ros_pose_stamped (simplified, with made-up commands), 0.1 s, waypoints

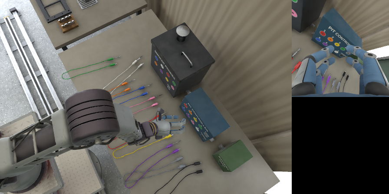R 772 -117 210, 84 -13 -52, 30 -70 65, 30, tips 18 -23 147, 18 23 147, -18 23 147, -18 -23 147. Base. Camera 538 -224 1175, 16 29 -95, 88 -47 0
pose: {position: {x: 0.7716, y: -0.1173, z: 0.2098}, orientation: {x: 0.816, y: 0.308, z: 0.426, w: 0.238}}
gripper: {position: 0.0301}
thumb: {thumb_x: 0.0184, thumb_y: -0.0232, thumb_z: 0.1468}
index: {index_x: 0.0184, index_y: 0.0228, index_z: 0.1470}
middle: {middle_x: -0.0184, middle_y: 0.0228, middle_z: 0.1470}
ring: {ring_x: -0.0184, ring_y: -0.0227, ring_z: 0.1470}
base: {forward: 0.0000, left: 0.0000, turn_left: 0.000}

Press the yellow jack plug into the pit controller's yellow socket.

pose: {position: {x: 0.7578, y: -0.1328, z: 0.1860}, orientation: {x: 0.829, y: 0.212, z: 0.476, w: 0.203}}
gripper: {position: 0.0302}
thumb: {thumb_x: 0.0184, thumb_y: -0.0233, thumb_z: 0.1470}
index: {index_x: 0.0184, index_y: 0.0227, index_z: 0.1466}
middle: {middle_x: -0.0184, middle_y: 0.0227, middle_z: 0.1466}
ring: {ring_x: -0.0184, ring_y: -0.0227, ring_z: 0.1466}
base: {forward: -0.0001, left: 0.0002, turn_left: -0.001}
